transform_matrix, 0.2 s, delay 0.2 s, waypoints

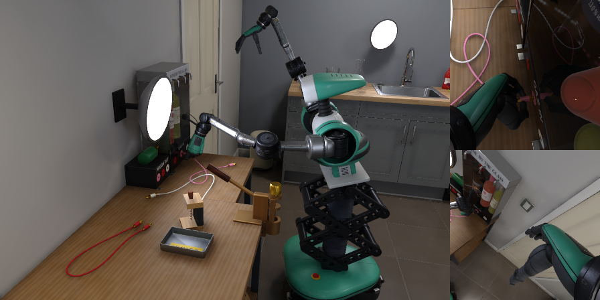R 480 -243 508, 0 0 -100, 100 0 0, 96, tips 15 -12 123, 21 106 124, 4 106 125, -13 107 122, -28 104 102. L 770 61 39, 49 -49 -72, -2 -83 56, 0, tips 13 -38 106, 18 -59 109, 6 -45 62, -10 -43 56, -22 -42 51. Base. Camera 455 1703 720, 7 -93 -37, -100 -8 2
right matrix: 0.000 1.000 0.001 0.480 1.000 0.000 -0.001 -0.243 -0.001 0.001 -1.000 0.508; gripper: 0.096; thumb: 0.015 -0.012 0.123; index: 0.021 0.106 0.124; middle: 0.004 0.106 0.125; ring: -0.013 0.107 0.122; little: -0.028 0.104 0.102
left matrix: 0.874 -0.017 0.486 0.770 0.259 -0.830 -0.494 0.061 0.412 0.558 -0.721 0.039; gripper: 0.000; thumb: 0.013 -0.038 0.106; index: 0.018 -0.059 0.109; middle: 0.006 -0.045 0.062; ring: -0.010 -0.043 0.056; little: -0.022 -0.042 0.051
base: 0.000 0.000 0.000

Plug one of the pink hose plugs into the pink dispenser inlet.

right matrix: 0.000 1.000 0.000 0.484 1.000 0.000 -0.001 -0.243 -0.001 0.000 -1.000 0.506
left matrix: 0.869 0.029 0.494 0.785 0.295 -0.831 -0.471 0.056 0.397 0.555 -0.731 0.041; thumb: 0.022 -0.064 0.084; index: 0.025 -0.029 0.084
